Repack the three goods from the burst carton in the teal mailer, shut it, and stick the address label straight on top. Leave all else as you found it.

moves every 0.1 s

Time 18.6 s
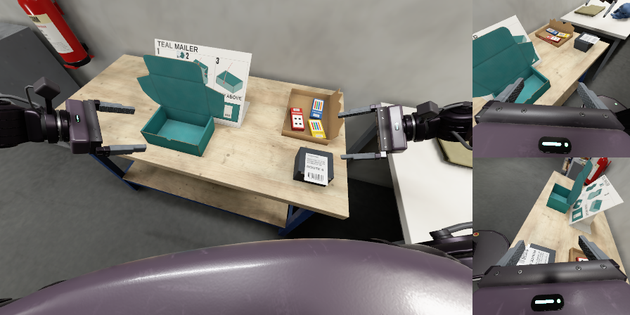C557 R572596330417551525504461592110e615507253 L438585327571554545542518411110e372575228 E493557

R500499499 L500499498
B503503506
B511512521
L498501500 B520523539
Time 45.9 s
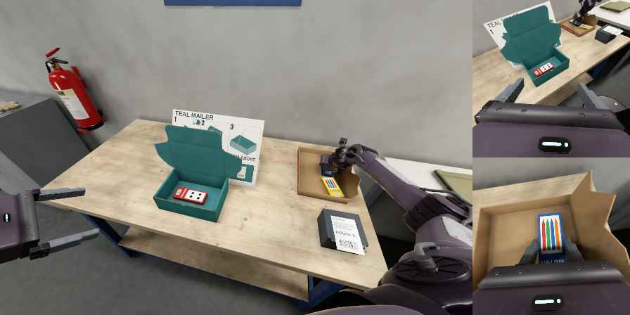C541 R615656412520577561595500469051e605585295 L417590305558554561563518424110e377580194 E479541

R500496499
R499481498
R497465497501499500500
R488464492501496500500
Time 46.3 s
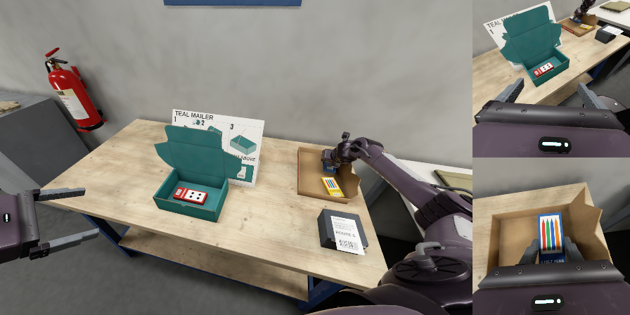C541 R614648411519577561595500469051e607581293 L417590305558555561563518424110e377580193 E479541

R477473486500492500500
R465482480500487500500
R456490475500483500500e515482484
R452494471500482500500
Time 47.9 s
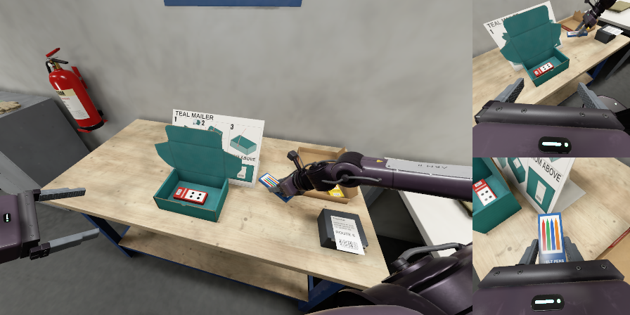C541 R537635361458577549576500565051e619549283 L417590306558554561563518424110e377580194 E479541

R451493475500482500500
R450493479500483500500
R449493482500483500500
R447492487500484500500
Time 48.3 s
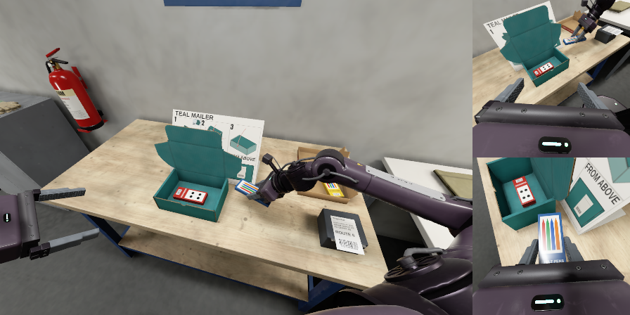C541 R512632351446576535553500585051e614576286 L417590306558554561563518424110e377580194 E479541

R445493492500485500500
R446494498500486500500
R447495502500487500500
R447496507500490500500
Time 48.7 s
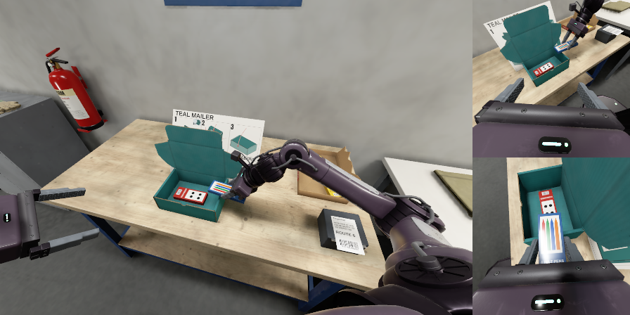C541 R488630351440577522534500594051e595593299 L417590306558554561563518424110e377580194 E479541

R448498512500492500500
R450500515500494501500
R452503518500496501500
R456505519500497500500
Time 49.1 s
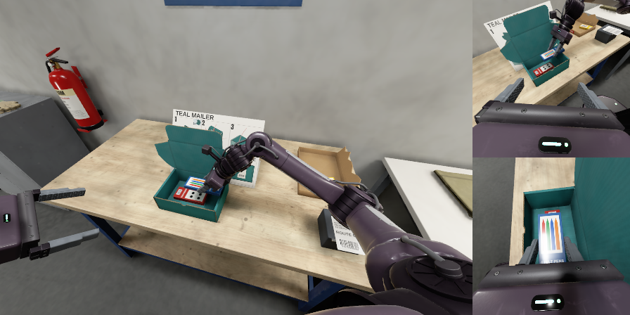C541 R465631359438577516526500597051e573597311 L417590305558554561563518424110e377580193 E479541

R462505517
R476503511
R490501505500500501500
R499500502
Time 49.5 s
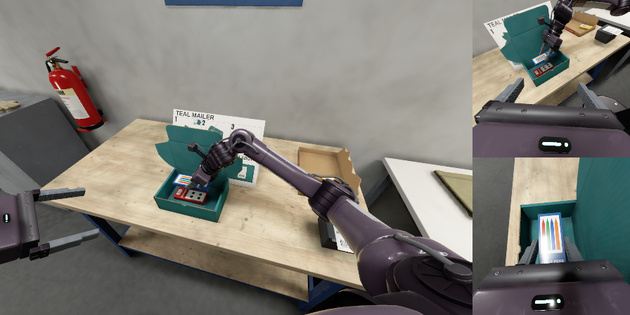C541 R456632363438577516524500597051e562595315 L417590305558554561563518424110e378580193 E479541

hold
hold
hold
R496515501
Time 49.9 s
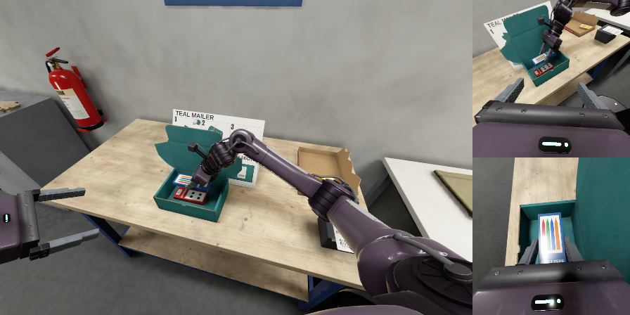C541 R455633364438576516525500597051e561595315 L417590305558554561563518424110e378580193 E479541

R491530502
R490536502
R491533502
R495524501
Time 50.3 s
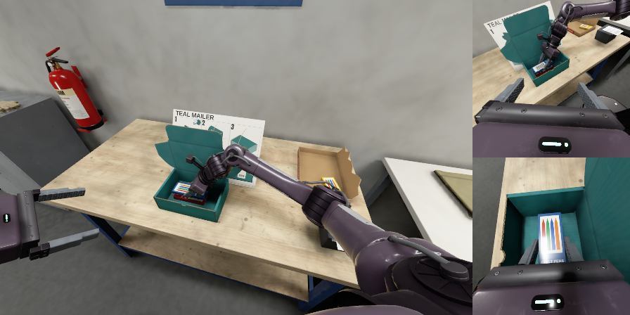C541 R451649364438577515524501597051e557599313 L417590305558554561563518424110e378580193 E479541

R499515500501500500516
R502506500
R502501499
hold
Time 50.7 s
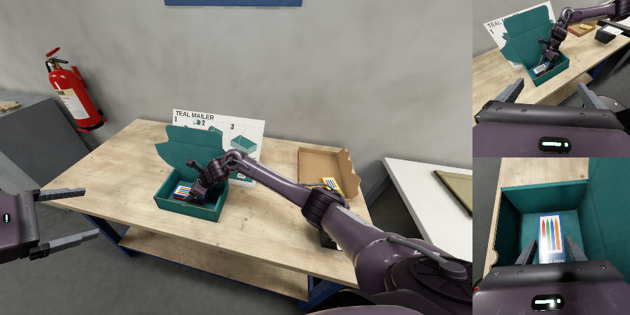C541 R451651365438577516524500597066e557600312 L417590305558554561563518424110e378580193 E479541

hold
hold
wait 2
R515482496
R528465492e524496500
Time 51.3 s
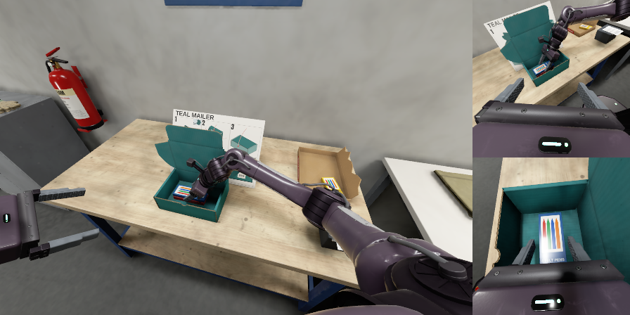C541 R453649364438577516525500597067e560599312 L417590305558554561563518424110e378580193 E479541

R534461490500501500500
R536466488499502500500
R541474485498506499500
R546483482497510498500
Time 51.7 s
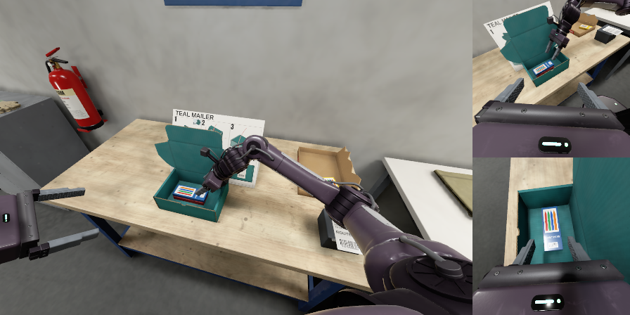C541 R468634359439577518529500596067e574597311 L417590305558554561563518424110e377580193 E479541

R551490483496512497500
R554494487495513496500
R555498492495514496500
R556502496495515496500
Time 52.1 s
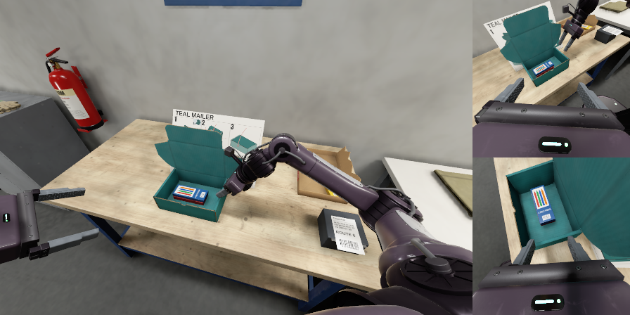C541 R491631354447581525548504588067e591593304 L417590305558554561563518424110e377580194 E479541

R556504500495516496500e532486481
R556505504495516496500
R555507507495516496500
R554507509495517496500
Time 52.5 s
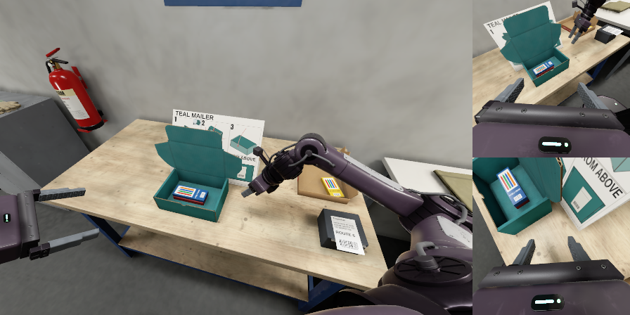C541 R512633355458586530566507575067e605585295 L417590306558554561563518424110e377580194 E479541

R554507511495517496500
R554507512495516496500
R554506512495516496500
R554505513495516496500
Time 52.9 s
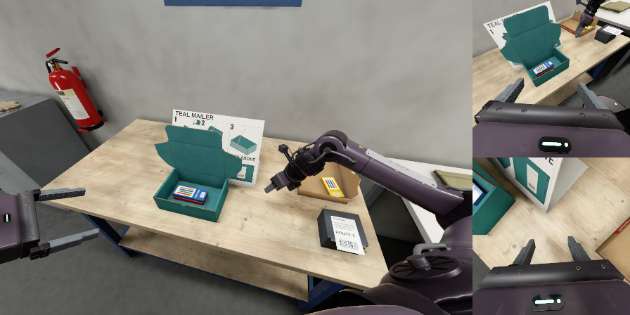C541 R539637361472591532585507552067e613574289 L417590306558554561563518424110e377580194 E479541

R553505513495516496500
R553505513495515496500
R553505513496514496500
R553504512496514496500
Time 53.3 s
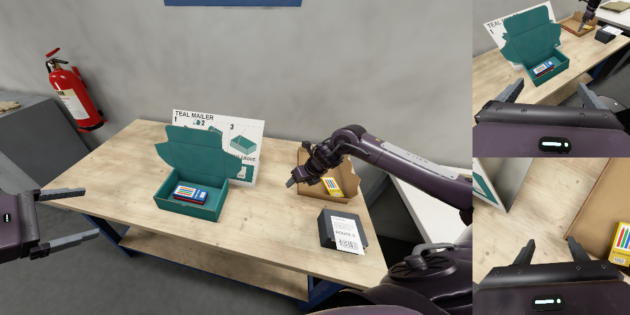C541 R563639368485594530595506531067e616568287 L417590306558554561563518424110e377580194 E479541

R553504512496513497500
R552504512497511497500
R552504512498510497500
R552505511498509497500
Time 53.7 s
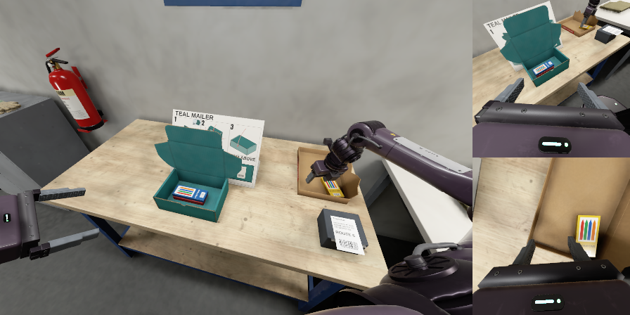C541 R586641374494596527599503513067e616566287 L417590306558554561563518424110e377580194 E479541

R549505510498507498500
R543505509498505498500
R527503505499503499500
R512501501500502499500
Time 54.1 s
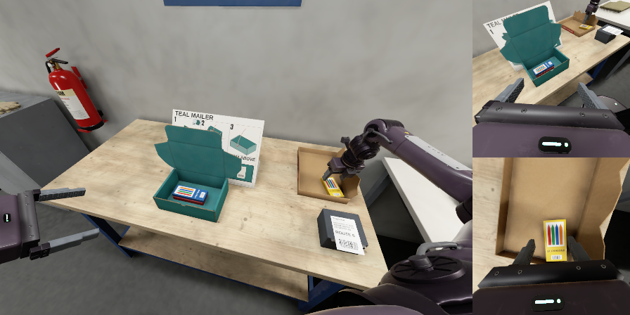C541 R604644378498597524600501505067e615568288 L416590305558554561563518424110e377580193 E479541

R504499499
hold
hold
hold
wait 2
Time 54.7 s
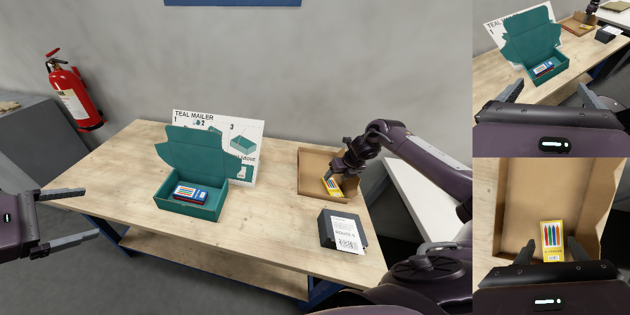C541 R605644378499597524600500504067e615568288 L417590306558554561563518424110e377580194 E479541

R499498499
R498498498
hold
hold
hold
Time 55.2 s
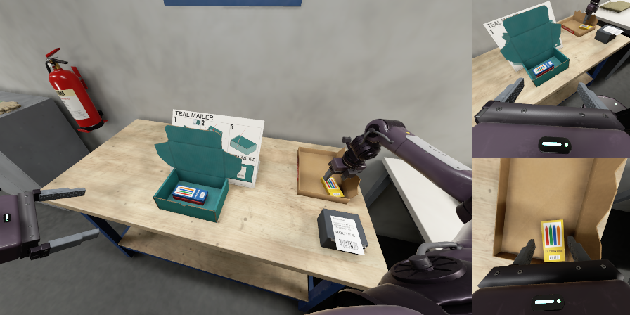C541 R605644378499597524600500504067e615568288 L417590306558554561563518424110e377580194 E479541

R500510500
R500521501500501500500
R500524501
R500520500
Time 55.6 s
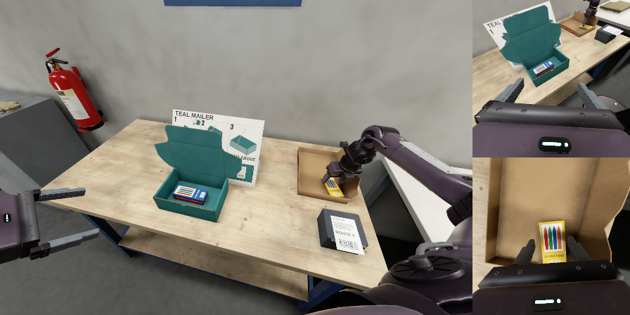C541 R605651379499597524600500503067e614572289 L417590306558554561563518424110e377580194 E479541

R500515498
R500510498
R500505498
hold
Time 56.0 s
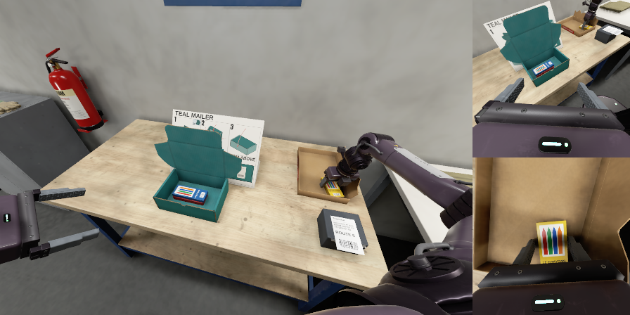C541 R605657379499597524600500503067e613574290 L417590305558554561563518424110e377580194 E479541

hold
R499498499500500500495
hold
hold
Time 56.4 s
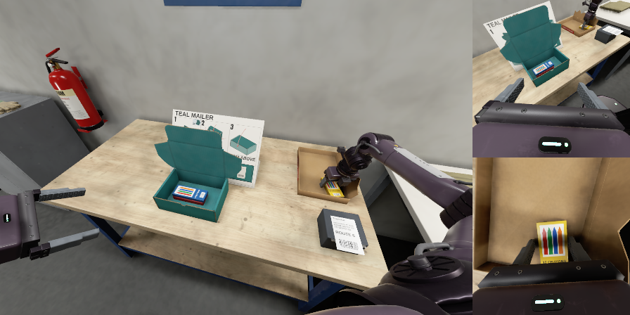C541 R605656379499597524600500503066e613574290 L417590306558554561563518424110e377580194 E479541

hold
R500499498500500500495
hold
R500499499500500500495
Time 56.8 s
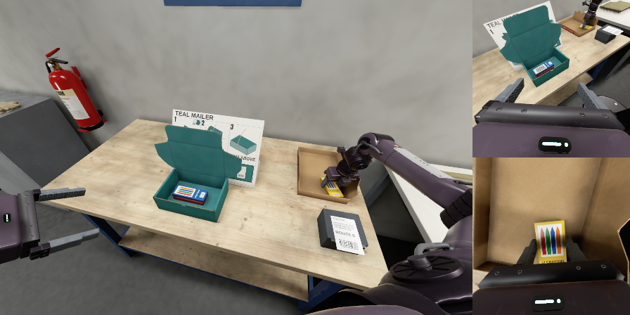C541 R605657378499597524600500503056e613574290 L417590306558554561563518424110e377580194 E479541

hold
R500499498501500500495
R500499498
R500499499500500500500
